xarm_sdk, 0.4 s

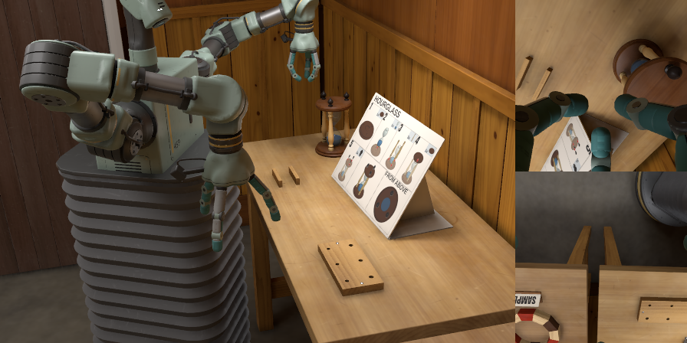R 360 -375 1119, 0 0 -100, 0 100 0, 142, tips 0 -82 147, 71 41 147, -71 41 147. L 256 657 1086, 0 0 -100, -1 100 0, 27, tips 0 22 146, 19 -10 146, -19 -11 146. Base. Camera 751 -1375 1710, -29 86 -42, 95 29 -6
right.set_servo_cartesian([360.4, -375.5, 1119.3, 179.9, -0.1, -180.0])
right.set_gripper_position(850)
right.move_thumb(0.0, -81.8, 146.7)
right.move_index(70.7, 40.8, 146.7)
right.move_middle(-70.7, 40.8, 146.7)
left.set_servo_cartesian([256.2, 657.2, 1086.5, 180.0, -0.2, -179.6])
left.set_gripper_position(162)
left.move_thumb(0.0, 21.7, 146.3)
left.move_index(18.6, -10.4, 146.4)
left.move_middle(-18.6, -10.9, 146.4)
base.move(0.0, 0.0, 0.0)

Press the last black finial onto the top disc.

finish()
